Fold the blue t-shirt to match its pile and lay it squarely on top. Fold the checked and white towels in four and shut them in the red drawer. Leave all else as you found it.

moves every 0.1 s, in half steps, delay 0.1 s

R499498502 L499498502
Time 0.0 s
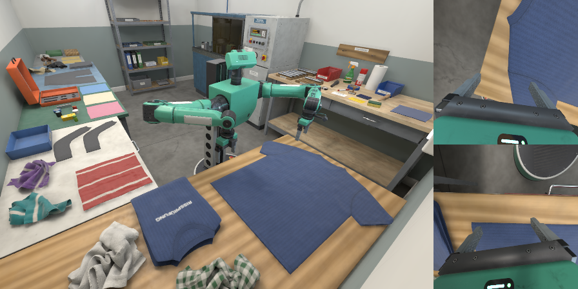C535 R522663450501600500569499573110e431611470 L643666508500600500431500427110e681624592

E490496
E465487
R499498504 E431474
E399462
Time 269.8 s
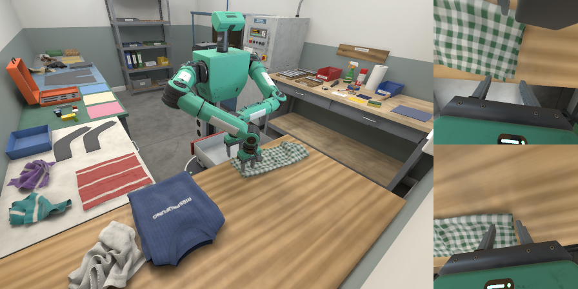C535 R550672437505600506411507454046e464580450 L537671466508600500411507454063e598617531

hold
R499510502 L500510503500500500503
R499522502e513508499 L500522503500500500505
R500538503 L502538501499500502500
R500544503 L502546501
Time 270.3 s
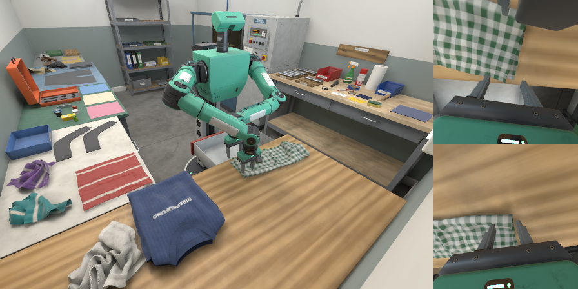C535 R550674437505600506411507454046e465580450 L537674466508600500411507454068e598618532

R499542504 L503544502498500503500
R498530503 L502532501
R498516503 L500514503
L500502503
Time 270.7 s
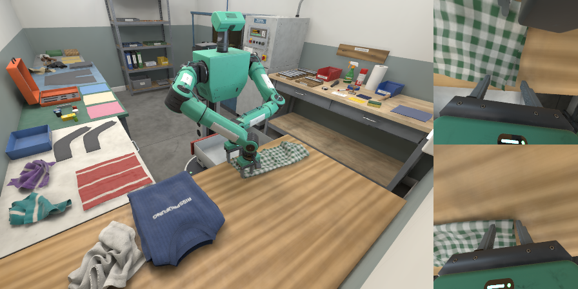C535 R550683437505600507411507454046e467584450 L537683466506600499411505454068e598623533

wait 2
L500498503
hold
R500500503 L500500503
R502502504 L500504503
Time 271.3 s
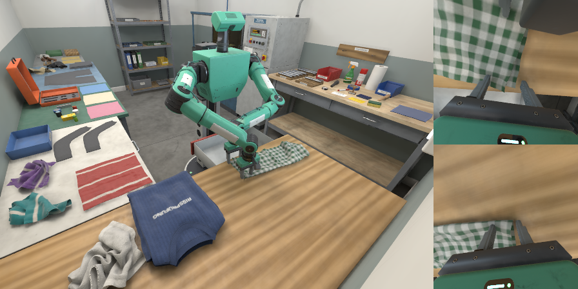C535 R550683437505600506411507454046e467585450 L537683466506600499411505454068e598623533

R502504504 L500506503
R500504503 L500504503
R499504504 L500504503
R499504504 L500504503
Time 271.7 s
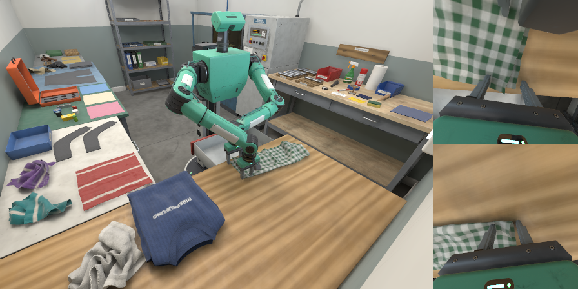C535 R550684437505600506411507454046e467585450 L537685466506600499411505454068e597624534

R499504504 L500504503
L502504501
R499504502 L502506501
L502508501
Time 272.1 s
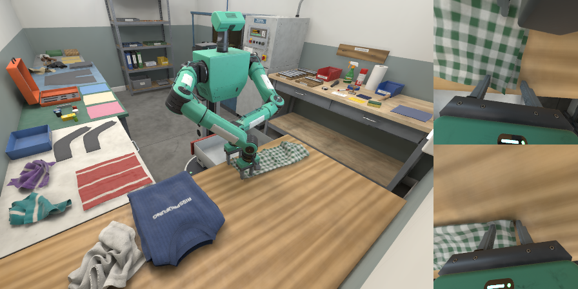C535 R550685437505600506411507454046e467586450 L537686466506600499411505454068e597624534

hold
L503506502501500498503
L503506502501500498503
hold
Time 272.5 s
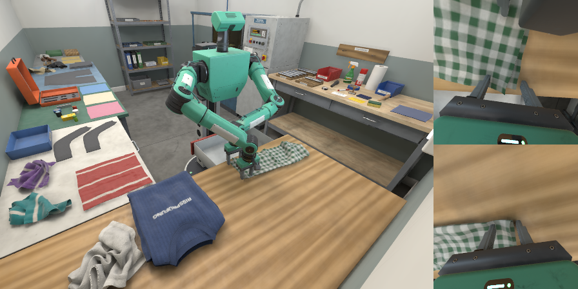C535 R550685437505600506411507454046e468586450 L537686466505600499411504454070e597624534

L502506501500500497500
hold
hold
L499506502501500498494
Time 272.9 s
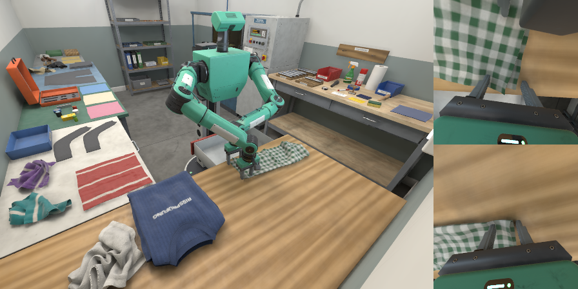C535 R550685437505600506411507454046e468586450 L537686466505600499411504455070e597624534

L496506499
R500504503500500500503 L496504499500498497493
R500504503500500500503 L496504499
L496504499501500498494
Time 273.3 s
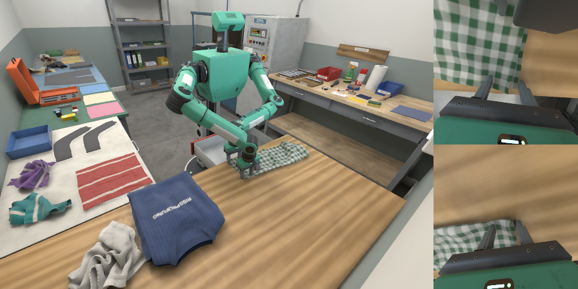C535 R551685437505600506411507454048e468586450 L536686466505600498411504454057e597624534

L492504497501500498500
L494504498501500498495
L492504497
R497504500500500500497 L494504498
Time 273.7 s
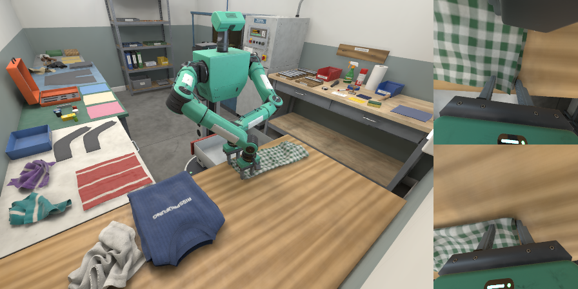C535 R551685437505600506411507454048e468586450 L535686465506600499411505455045e595624533

hold
hold
hold
R502504504501500498496 L497504500497500500495
R504504505 L499504502
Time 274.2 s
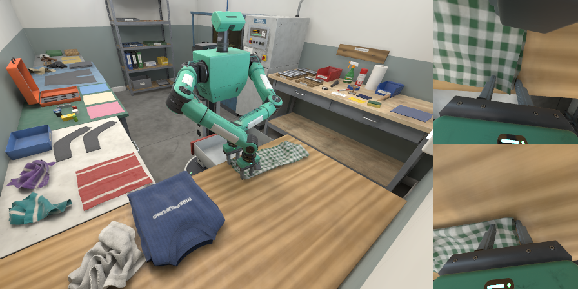C535 R550685437504600506411506454045e468586450 L535686465506600500411505455044e594624533

R507504507501500498492 L503504502500498500490
R509504509 L507504505500498500500
R511504508503500500491 L508504506500500500492
R513502509 L510504507
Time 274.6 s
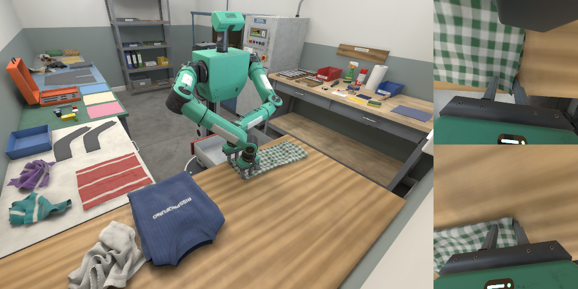C535 R550685437504600505411506455036e468586450 L535686465506600499411505455034e595624533

R510502507501498498492 L508504506500500500494
R507504507 L508504506
R504504505501500498493 L507504505499498502492
R505504506 L508504506
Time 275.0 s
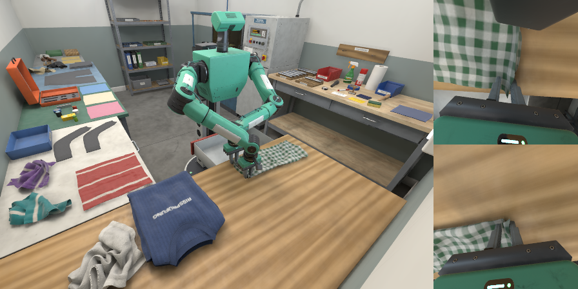C535 R552685438504600506412507454020e470586450 L536686466506600499411505455021e596624533

R507504505500500500493 L510504507500500500493
R510504507500500500493 L513506506500500500493
R508504506 L511506508
R505504506 L508504506
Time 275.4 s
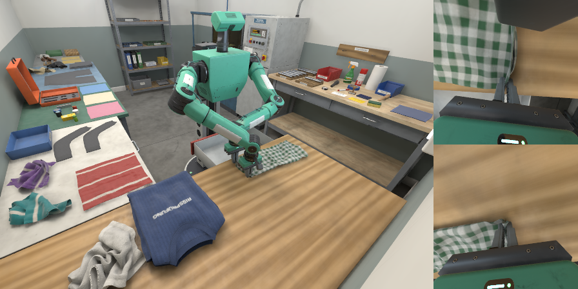C535 R554685439505600506412507454006e470586450 L537686466506600499411505455006e598625534

hold
R500502503 L503504502501500498490
hold
R500502503500500500490
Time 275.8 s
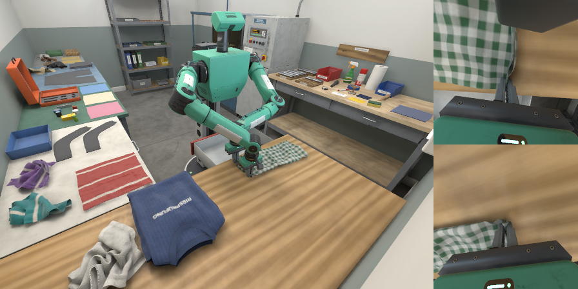C535 R554685439505600506411508454006e471586450 L538686466506600499411505454003e598625534

hold
hold
hold
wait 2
R502490501499498502500 L505492503498498499500
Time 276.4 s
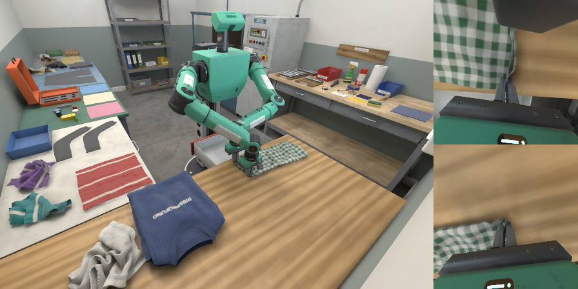C535 R554685439505600506411508454004e471586450 L538686466506600499411505454003e598625534

R503474502499496504500 L505476506498496499500
R507454505499496504500 L507454507500494500500
R509438509498494503500 L507440510500494500500
R512432511 L511434513499496502500
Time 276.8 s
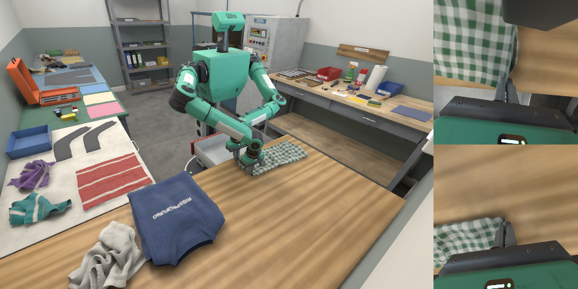C535 R555679439503600506412506452003e471584450 L539680467506600499413505452003e600623534

R518436513498498503500 L517436514
R521438515 L521438515
R524438515 L520438517500498503500e529472501
R521438515499498502500 L520438517
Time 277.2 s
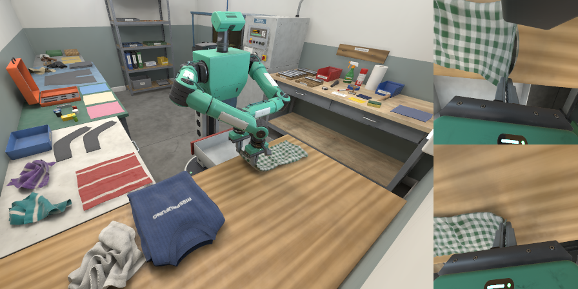C535 R559666442501600505413504450003e472577451 L543666469506600498413504451003e605619534

R521438515e521468505 L520438517
R523438516 L520438517
R523438516499500502500 L520438517499498502500
R523438516 L520438517e530452502
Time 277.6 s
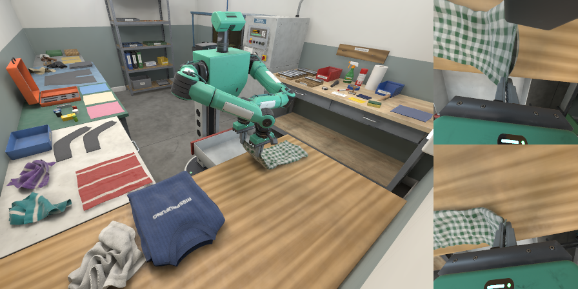C535 R563653445501600505414503450003e474570452 L547654472505600498414503450003e611613535

R523438516499498502500 L522438518e533440502
R523438516499498502500 L520438517499500502500e531444505
R521438515 L520438517500498503500e528440505
R521436515499500502500 L520438517500498503500e525442506
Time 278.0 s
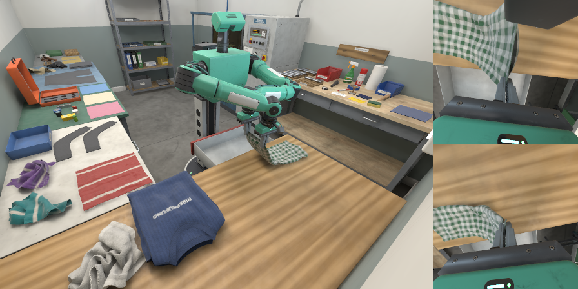C535 R568641448499600504414501449003e477564453 L551641475504600497414502449003e618602536

R521440515 L520438517e525458510
R523438516499498502500 L520438517e525450513
R523440516 L520440517499498502500e525442513
R520450514 L517450514
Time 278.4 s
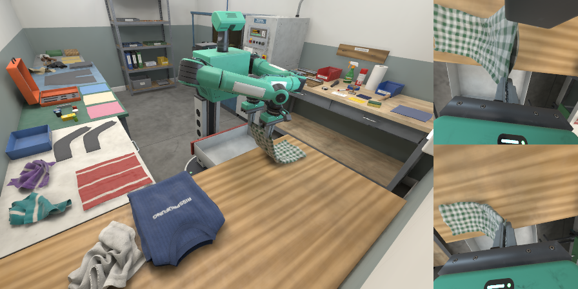C535 R572628450498600504415500448003e481558455 L556628478503600497414501448003e623591538

R512466511499500502500 L511464513
R507478505 L505478506
hold
hold
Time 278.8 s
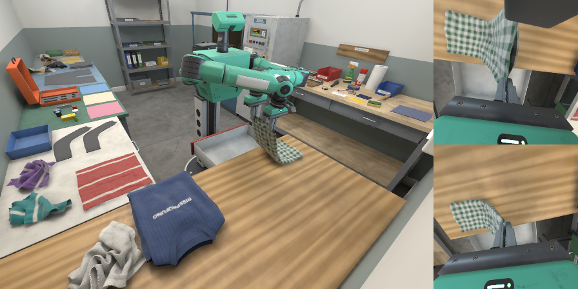C535 R574622452498600503415500448003e483555456 L557622479502600497415500448003e626585539

hold
L499498504
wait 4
R505488506 L504488508
R512474511 L511474513e515472513
R521456519498498499500e522482511 L518456520500498503500e522448518
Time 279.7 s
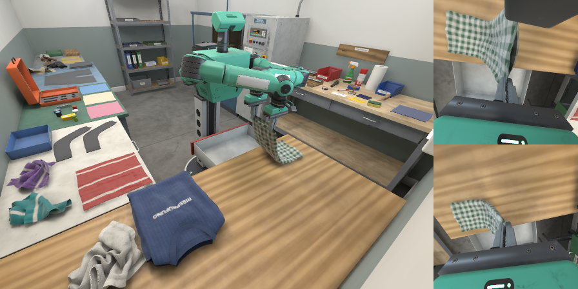C535 R575621452498600504415500448003e484554457 L558621480502600497415500448003e626584539

R524446525 L524444525e524448522
R528436527 L526438526e522454521
R528442527 L526442526500498500500e518448523
R527438524500498500500 L527440524e519442528
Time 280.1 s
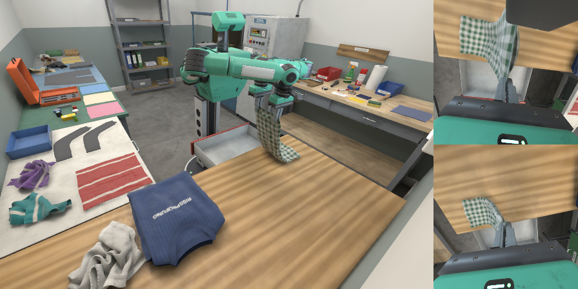C535 R580610457498600503415500447003e487549459 L563610484501600497415499447003e631574544

R526440526 L526440526e518454527
R526440526 L524438525502498501500e515450528
R528438527498498499500 L524438525e512446528
R525440527 L524438525e514454529
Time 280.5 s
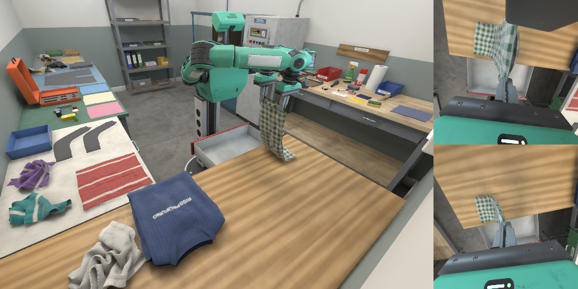C535 R585598462498600503416500446003e492544463 L568597489501600497416499446003e635562550

R524440529 L524440525500498500500e511452533
R519440528500498500500 L520440527e507444535
R514440529 L512438528500498500500e504452530
R501438533500498500500 L500440532500498500500e499462522
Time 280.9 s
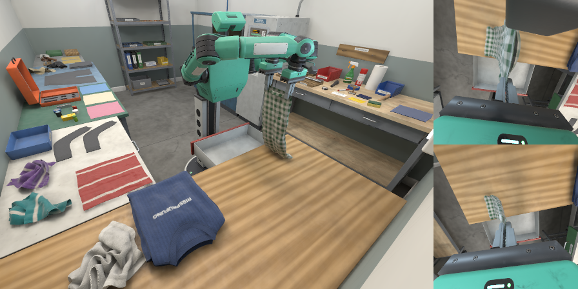C535 R590585467498600503416500445003e497538467 L573585494501600497416499445003e637551557

R490440535500498500500 L488440534500496500500e492454521
R482442536500496500500 L483442534e488442528
R481442538 L480442535
R483442537 L480442535500498500500
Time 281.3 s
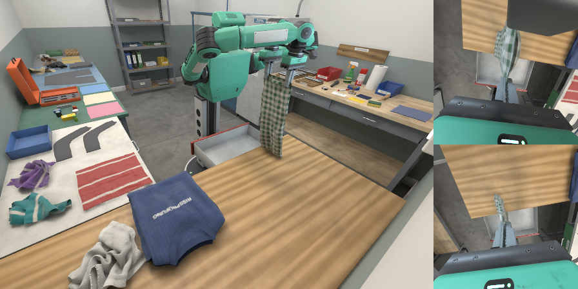C535 R588573474498600503418500443003e497532471 L571573500501600497417499444003e636540563

R485444536500498500500 L481444533500496500500
R488454531 L486454530e486462520
R491466523500498500500 L489466522e486458527
R494482513 L494480513e490472517
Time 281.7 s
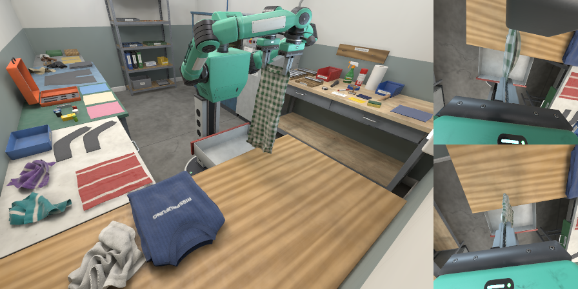C535 R586563481498600503418500443003e495527474 L568563506501600497418500442003e633532567

R497492505
hold
hold
hold
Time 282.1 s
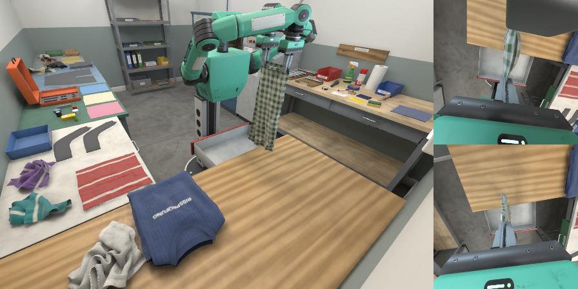C535 R585562481498600503418500442003e495526475 L567562507501600497418499442003e632528569

hold
R497498505 L497498505
R497500505 L497498505
hold
